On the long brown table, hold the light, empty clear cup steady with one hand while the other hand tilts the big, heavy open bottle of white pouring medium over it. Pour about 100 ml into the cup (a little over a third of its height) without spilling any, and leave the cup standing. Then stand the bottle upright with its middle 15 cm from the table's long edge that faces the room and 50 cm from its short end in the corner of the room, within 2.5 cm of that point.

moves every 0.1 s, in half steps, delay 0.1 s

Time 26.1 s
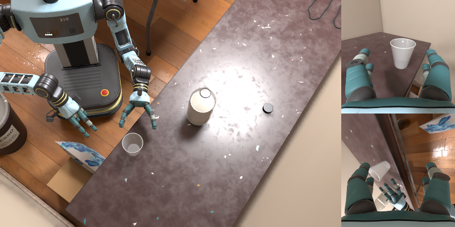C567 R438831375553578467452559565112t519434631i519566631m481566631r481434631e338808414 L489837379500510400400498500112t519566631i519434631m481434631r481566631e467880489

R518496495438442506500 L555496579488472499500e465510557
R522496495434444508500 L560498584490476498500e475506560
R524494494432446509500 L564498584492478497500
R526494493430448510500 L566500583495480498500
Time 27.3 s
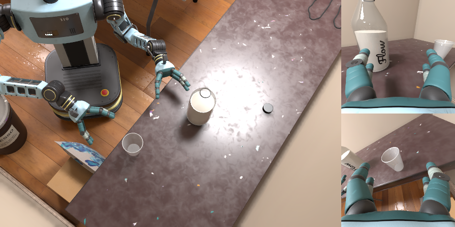C567 R455827369578539451439535429112t519434631i519566631m481566631r481434631e337811414 L524836418534498406406498466112t519566631i519434631m481434631r481566631e465880519

R570490490446486508500e563510503 L572498534504490498500
R557492493463492503500e558512503 L554496521
R537494497478496500500 L533496512502494499500
R517496498
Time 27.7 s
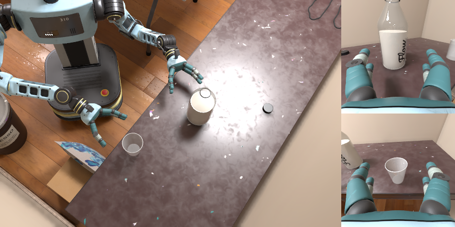C567 R467826367582527449446503416112t519434631i519566631m481566631r481434631e347811414 L537837425539500408408500461112t519566631i519434631m481434631r481566631e471878522

hold
L499498503
hold
hold
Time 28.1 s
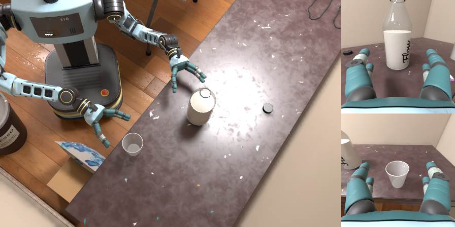C567 R469825367582524448447500415112t519434631i519566631m481566631r481434631e350812414 L540836426540500408408500460112t519566631i519434631m481434631r481566631e472878522

hold
L498498501
R496496502
hold
hold
R496498502
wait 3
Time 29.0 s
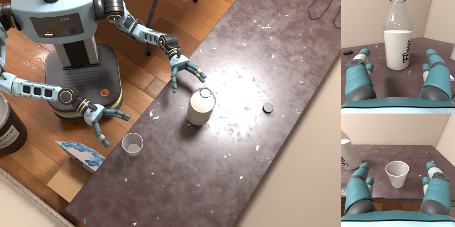C567 R469825367582524448447500415112t519434631i519566631m481566631r481434631e349812414 L540836426540500409409500460112t519566631i519434631m481434631r481566631e472878522

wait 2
R501506502t500505500i500495500m500495500r500505500 L503498492
R504518500 L507498483
R510538497t500505500i500495500 L516498462
R516556492t500504500i500496500m500496500r500504500 L523498445e531502447
R523568488t500505500i500496500m500496500r500504500 L529498430e538500435
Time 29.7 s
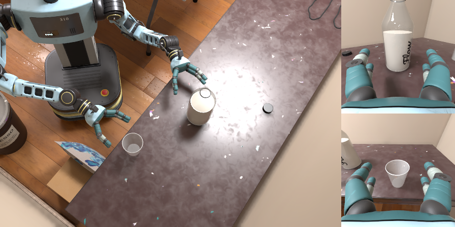C567 R470828366582524448447500415106t519439631i519561631m481561631r481439631e350814414 L541836423540500408408500460112t519566631i519434631m481434631r481566631e474878519

R530570484501500502500t500502500i500498500m500498500r500502500 L532496424e540496429
R537558480t500503501i500494501m500494501r500506501 L532496424e539492432
R542544478t500501500i500498500m500498500r500502500 L529496430e535490438
R543528475t500503500i500496501m500496501r500504501 L525498440e529490448
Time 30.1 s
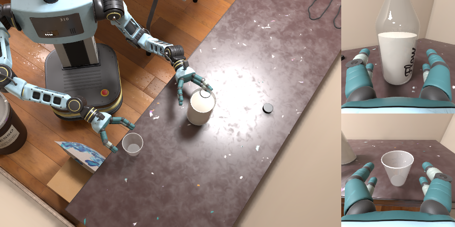C567 R475840363582525449447500415098t519443632i519557632m481557632r481443632e357821416 L547836410540500408408500460112t519566631i519434631m481434631r481566631e481877508

R540516477t500506500i500491501m500491501r500509501 L520498451e522490457
R529506482t500501500i500498500m500498500r500502500 L515498465
R519500488t500497500i500503499m500503499r500497499 L508496477
R508498494 L502496487
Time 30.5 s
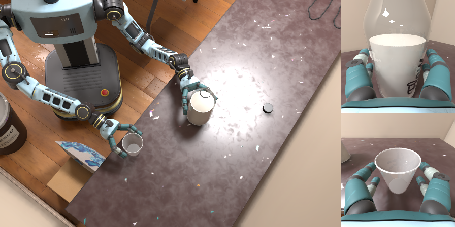C567 R482844359582525449447500415087t519448632i519550633m481551633r481449633e368821420 L551836400540500408408500460112t519566631i519434631m481434631r481566631e485876500

Rt500498499
hold
hold
hold
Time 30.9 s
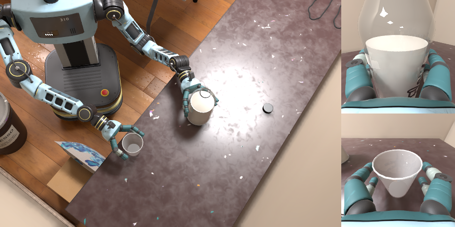C567 R484844358582525448447500415095t519444631i519556631m481556631r481444631e371820421 L552836399540500408408500460112t519566631i519434631m481434631r481566631e486875499

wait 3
R497498504
hold
hold
Rt500507501i500495500m500495500r500505500 Lt500494500i500505500m500505500r500495500
Rt500513501i500489500m500489500r500511500
Rt500512500i500489500m500489500r500511500 Lt500495500i500505500m500505500
Rt500510500i500489500m500489500r500511500 Lt500495500i500499500m500505500r500496500
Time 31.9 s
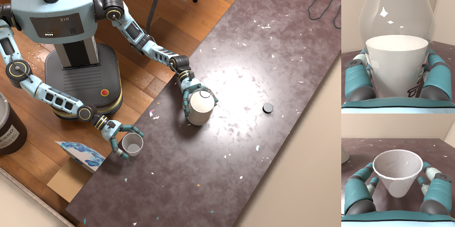C567 R484844358582525448447500415085t519451632i519552631m481552631r481448631e371820421 L552836399540500409409500460108t519561631i519437631m481437631r481563632e486875499

Rt500500499i500499500m500499500r500501500 L498498501t500495500i500499500m500500501r500496500
Rt500504500i500493500m500493500r500507500 Lt500495500m500499500r500496500
Rt500508499i500488499m500488499r500512499 Lt500501500r500496499
Rt500510499i500485499m500485499r500515499 Lt500501500r500496499
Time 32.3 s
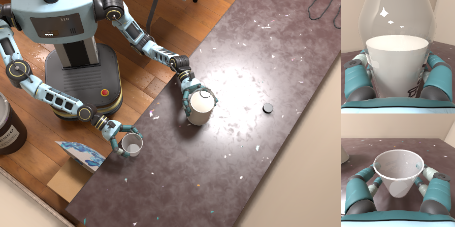C567 R484844358582525448447500415071t519457631i519544631m481544632r481456632e371820421 L552836399540500408408500460103t519556631i519437631m481438631r481558632e486875499

Rt500511499i500484499m500487499r500513499 Lr500496500
Rt500511499i500484499 Lt500493501i500510503m500510503r500491502
Rt500509500i500486499m500490499r500509499 Lt500478501i500533504m500533503r500469501
Rt500506500i500490499m500494499r500505499 Lt500465499i500554499m500553498r500449494
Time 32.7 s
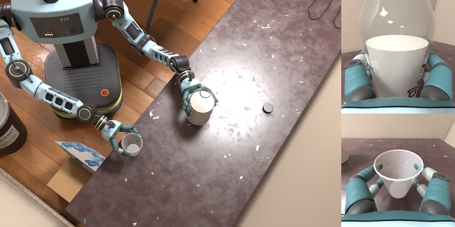C567 R484844358582525448447500415063t519461631i519540631m481537631r481464631e371820421 L552836399540500409409500460102t519556631i519438631m481438631r481555631e486875499

Rt500504501i500493500m500497500r500502500 Lt500461497i500559495m500559494r500442489
Rt500503500i500495500m500499500r500499500 Li500557495m500557494
Rt500502500i500497500m500501500r500499500 Li500555495m500555494
Ri500497500r500499500
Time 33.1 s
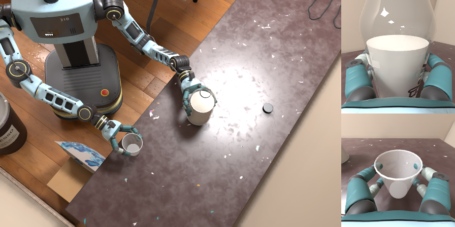C567 R484844358582525448447500415064t519461631i519540631m481538631r481463631e371820421 L552836399540500408408500460096t519555631i519442632m481443632r481554631e486875499

Rt500505500i500494500m500497500r500503500
Rt500508499i500488499m500491499r500508499
Rt500510499i500486499m500489499r500511499
Rm500490499r500509499 L496496502
Rt500506500i500490500m500494500r500505500 L496490502
Rt500504500i500493500m500497500r500502500 L496482500499500498500
R497498504t500503500i500495500m500499500r500499500 L494472497
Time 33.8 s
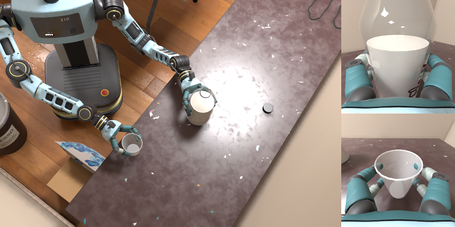C567 R484844358582525448447500415063t519462631i519540631m481537631r481464631e371820421 L552836399540501408408500460096t519555631i519443632m481443632r481554631e486875499

Rt500502500i500496500m500501500r500499500 L485460490501502493500
Ri500497500r500498500 L476454481501506486500
Rt500501500i500498500m500501500 L465452469503510480500
Rt500504500i500494500m500497500r500502500 L455462454506512472500
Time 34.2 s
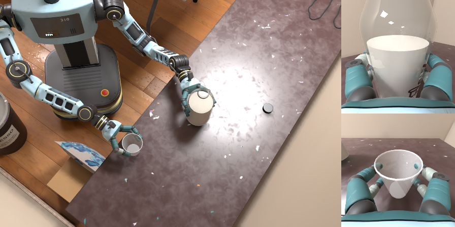C567 R484844358582525448447500415065t519461631i519541631m481539631r481462631e370820421 L550831396538499408408505462096t518555631i519443632m481443632r481555631e488874497

Rt500507499i500488499m500492499r500508499 L448472444508514469500
Rt500509499i500485499m500489499r500511499 L440480437508516464500e525482482
Rr500509499 L435484433509518461500e526480480
Rt500506500i500490499m500494500r500505500 L434484431509520461500
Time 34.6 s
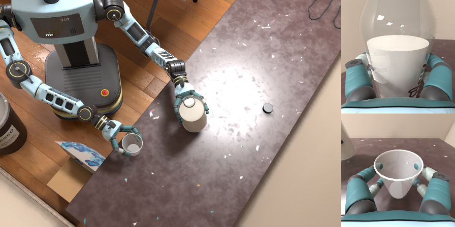C567 R484844358582525448447500415063t519462631i519540631m481537631r481464631e371820421 L541828385530498405407524470096t518555631i519443632m481444632r481555631e492871494

Rt500504500i500493500m500497500r500502500 L434484431509520461500
Rt500503500i500495500m500499500r500500501 L434484431509520461500t500459496i500557492m500557492r500441488
Rt500502500i500497500m500501500r500499500 L436486434509518461500
Ri500498500m500501500r500499500 L441486439509516461500
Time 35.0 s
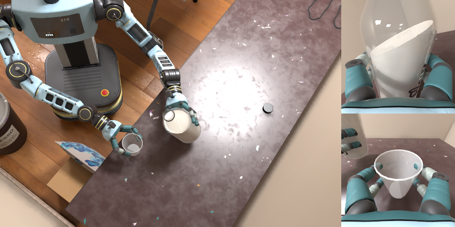C567 R484844358582525448447500415063t519461631i519540631m481538631r481463631e371820421 L530827372518498402413546483095t518556631i519444632m481445632r481555631e497867490

Rt500501500m500501500r500498500 L447488447507514462500
Rt500503500i500495500m500499500r500501500 L457490457507512462500
Rt500506500i500491500m500494500r500505500 L467494472505510463500
Rt500509500i500486499m500489499r500510499 L478498484504506464500e518480495
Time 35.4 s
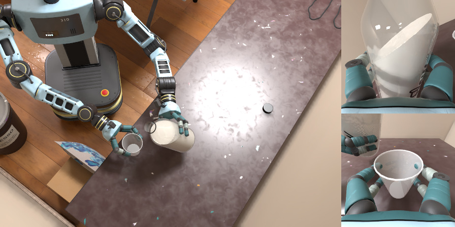C567 R484844358582525448447500415065t519460631i519541631m481539631r481462631e371820421 L521827362510500401424565492095t518557630i519446632m481446632r481556631e502861485

Rr500510499 L486500494504504464500i500555491m500555491e514486501
Rt500507499i500489499m500493499r500506499 L491502500502502465500e514488506
Rt500505500i500492500m500496500r500503500 L495502503503500467500
Rt500503500i500495500m500498500r500501500 L495502503503500467500
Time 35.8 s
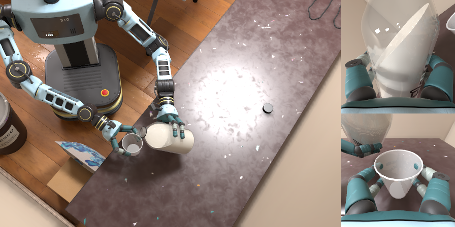C567 R484844358582525448447500415062t519462631i519540631m481537631r481464631e371820421 L519828361508500400439579495094t518557630i519447632m481447632r481557631e504859485

Rt500502500i500496500m500499500r500499500 L495500503502500470500
Rt500502500i500497500m500501500r500498500 L495500503502500474500
Rt500501500i500498500m500501500 L495500503503500480500
Rt500502500i500497500 L496496505501500486500
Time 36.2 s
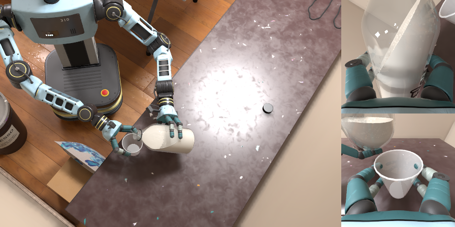C567 R484844358582525448447500415065t519461631i519541631m481539631r481462631e371820421 L519830361508500400455589496094t518558630i519447632m481447632r481557630e507857487

Rt500505500i500492500m500495500r500505500 L496494505502500490500
Rt500509499i500486499m500489499r500510499
Rt500510499i500485499m500488499r500511499
Rt500508500i500488499m500491499r500508499
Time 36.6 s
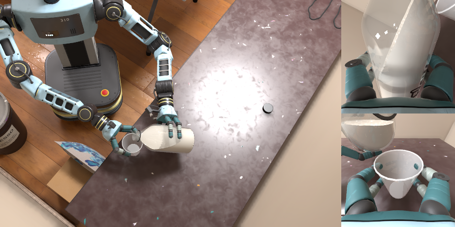C567 R484844358582525448447500415063t519461631i519540631m481537631r481464631e371820421 L519830361508500400458591497094t518558630i519447632m481448632r481557630e507856487

Rt500505500i500491499m500495499r500504499
Rt500503500i500494500m500498500r500501500
Rt500502500i500496500m500499500r500499500
Rt500502500i500497500m500501500
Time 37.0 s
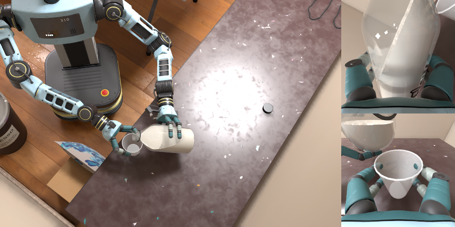C567 R484844358582525448447500415063t519461631i519540631m481537631r481463631e371820421 L519830361508500400458591497094t518558630i519447632m481448632r481557630e507856487

R494496505t500502500i500498500m500501500r500499500
Rt500502500m500501500r500499500 L496490505
R494496505t500503500i500495500m500498500r500502500
Rt500506500i500491500m500494500r500505500
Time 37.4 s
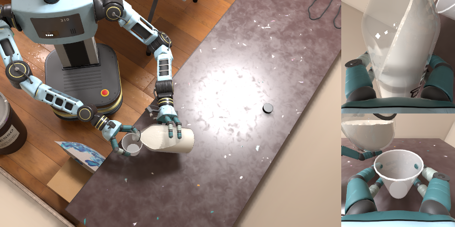C567 R484844358582525448447500415065t519461631i519541631m481539631r481462631e370820421 L519830361508500400458591497094t518558630i519447632m481448632r481558630e507856487

Rt500507499i500488499m500491499r500508499
hold
Rt500505500i500491500m500495500r500504500
Rt500503500i500494500m500498500r500501500
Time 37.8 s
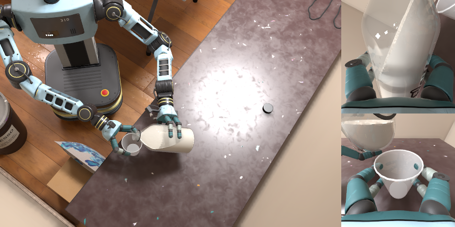C567 R484844358582525448447500415063t519462630i519540631m481537631r481464631e370820421 L519830361508500400458591497094t518558630i519447632m481448632r481558630e507856488

Ri500496500m500499500r500499500
Rt500502500i500497500m500501500
Rt500501500i500498500r500499500
Rm500501500r500499500
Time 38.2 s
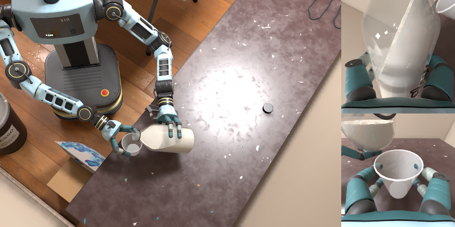C567 R484844358582525448447500415064t519461631i519541631m481538631r481462631e370820421 L519830361508500400458591497094t518558630i519447632m481448632r481558630e507856488

Rt500502500i500496500m500499500r500501500 L497492504499500498500
Rt500506500i500491500m500494500r500506500
Rt500509500i500487499m500490499r500509499
Ri500486499m500490499r500509499
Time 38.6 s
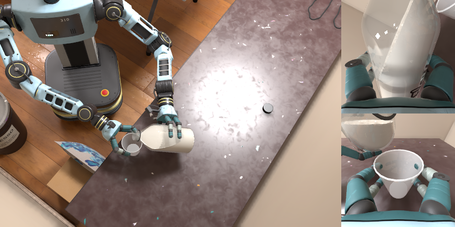C567 R484844358582525448447500415064t519461631i519541631m481538631r481463631e370820421 L519830361508500400458591497094t518558630i519447632m481448632r481558630e508856488

Rt500507499i500489499m500493499r500506499 L495490503
Rt500504500i500493500m500496500r500502500
Rt500502500i500495500m500499500r500501500
Ri500496500m501500500r500499500
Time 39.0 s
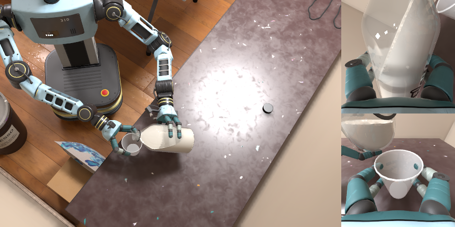C567 R484844358582525448447500415063t519462631i519540631m481537631r481464631e370820421 L519830361508500400458591497094t518558630i519447632m481448632r481558630e507856488

Rt500501500i500497500m500501500r500499500 L497492504
Ri500498500m500501500r500498500
Ri500497500r500499500
Rt500505500i500493500m500496500r500504500
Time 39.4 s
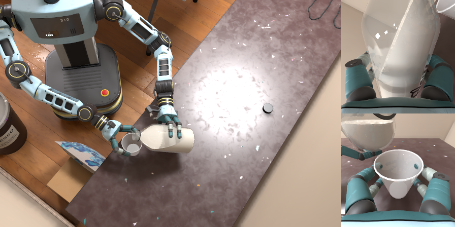C567 R484844358582525448447500415065t519461631i519541631m481539631r481462631e370820421 L519830361508500400458591497094t518558630i519447632m481448632r481558630e507856488

Rt500508499i500488499m500491499r500509499
Rt500509499i500486499m500489499r500510499
Rt500507500i500489500m500492500r500507500
Rt500504500i500492500m500496500r500503500
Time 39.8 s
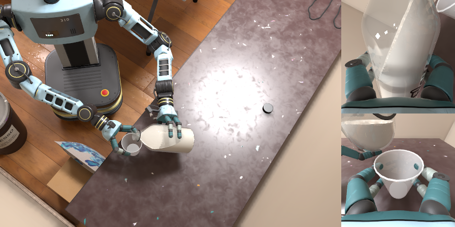C567 R484844358582525448447500415062t519462631i519540631m481537631r481464631e370820421 L519830361508500400458591497094t518558630i519447632m481448632r481558630e507856488

Rt500502500i500495500m500499500r500501500
Rt500502500i500497500m500501500r500499500
Rt500501500r500499500
Ri500498500m500501500r500498500
